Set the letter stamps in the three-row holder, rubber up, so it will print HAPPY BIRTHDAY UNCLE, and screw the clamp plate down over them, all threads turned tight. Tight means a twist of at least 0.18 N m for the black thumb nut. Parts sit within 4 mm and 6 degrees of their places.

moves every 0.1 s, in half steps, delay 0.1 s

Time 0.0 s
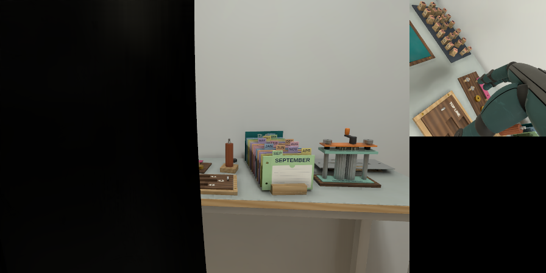C510 R460515407500600500488500599081t513490603i518589604m503590605e470467304

hold
Rm500499500
Ri498500500m500484499
Ri496500500m500463488
Ri496500500m501453468
Ri497500500m502465463
Rm501485474
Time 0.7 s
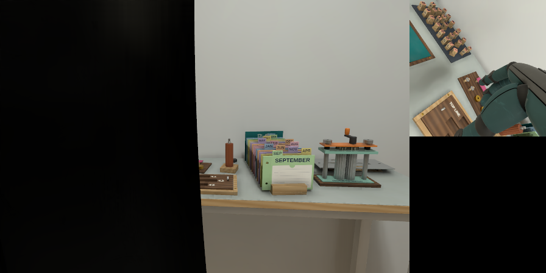C510 R460515407500600500488500599064t513490603i514589604m504544584e470467304

hold
Rm500499495
Rm500500496
B502502499
B506509496
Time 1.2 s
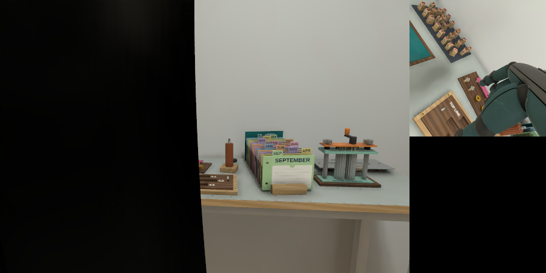C510 R460515407500600500488500599061t513489603i513589604m505536563e470467304

R500500502 B511518492
B517527489
B522535485
B527541482
B531547479
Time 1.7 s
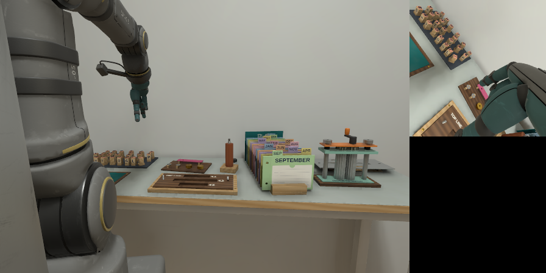C510 R451515414500600500492500600061t513489603i513589604m505537563e459467309

B534552478
B536555476
B538556475
B538557475
B537556476
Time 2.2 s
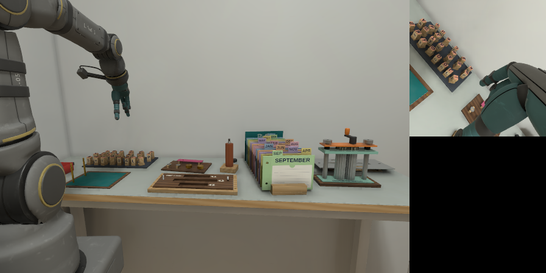C510 R431515432500600500500500600061t513489603i513589604m505537563e431467326

B535554476
B533550478
B529544481
B525538483
B520531486
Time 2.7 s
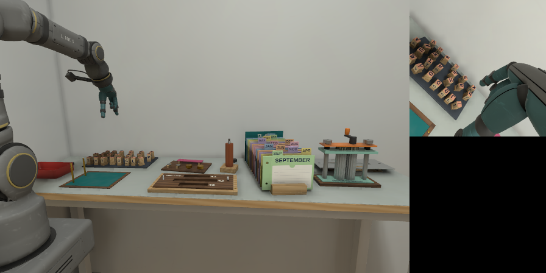C510 R414515449500600500508500600061t513489603i513589604m505537563e404467344

R502500500 B515523490
B509514494
hold
hold
R504498502 B500500500
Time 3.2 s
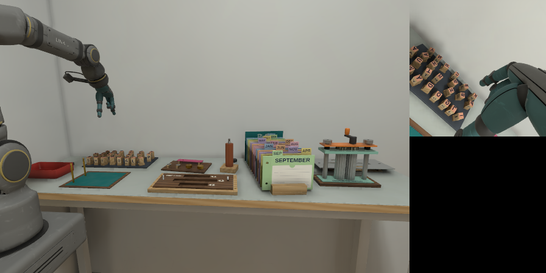C510 R409515455500600500511500599061t513489603i513589604m505537563e395467352

R504500524500498500500t500506501i500495501
R506500551500494500500t500511501i500489501
R515502577500480500500t500512501i500488501
R517500593500466500500t500512500i500487500
R517502597500454500500t500512500i500487500
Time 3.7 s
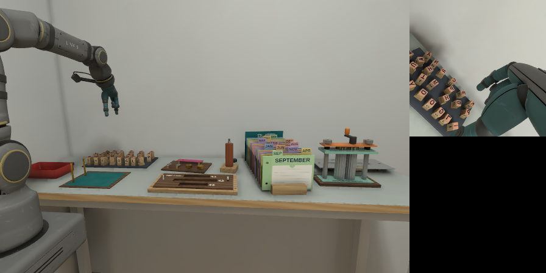C510 R410515465500600499503501600043t513501605i513577605m505537563e395467360

R518504591502448500500t500512500i500488500
R515518577502446500500t500512500i500488500
R512534563502444500500t500510500i500495500
R507554541502446500500t500507500i500495500
R505566520502446500500t500501499i500495499m500500499
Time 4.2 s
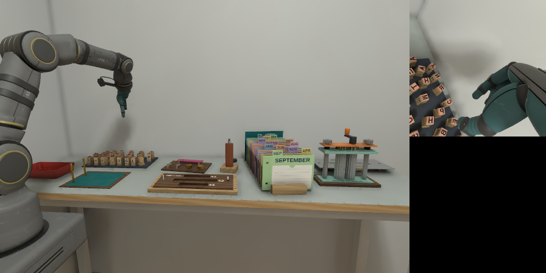C510 R413519483500600499462501593018t513518605i513561605m505537563e400474385

R504574504502446500500t501511497i502484496m500500498
R502580500502446500500t500501500i500499500m501500500
R502586500500446500500t501510498i501492498m500500499
R500592500500448500500t499497501i498507502m500500501
R500584500500458500500
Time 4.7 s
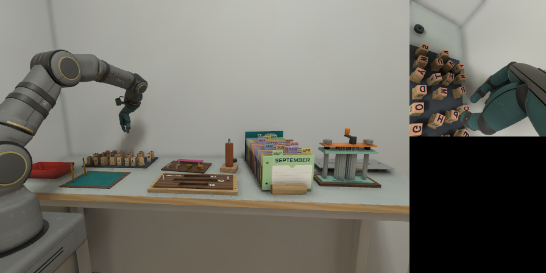C510 R414538485500600500427500568005t514526603i514551604m505536561e407483395

R500568500500470500500
R502540500500484500500i500502500
hold
hold
hold
